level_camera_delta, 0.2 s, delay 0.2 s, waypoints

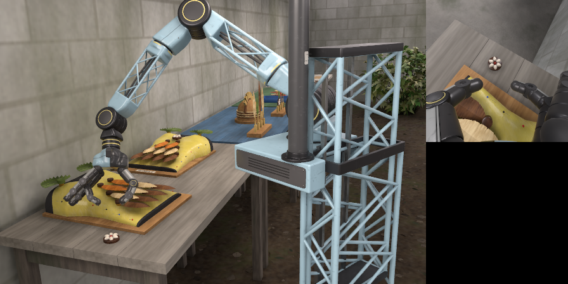R -350 502 1240, 3 83 -55, -99 -5 -12, 55, tips 0 -40 164, 30 125 157, 0 38 165, -30 123 159. Base. Camera 1399, -1 25 97, 100 4 0

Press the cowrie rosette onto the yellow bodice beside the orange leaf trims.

R509519465501517499499t500501499i500500500m500500500r500503497 B500500500
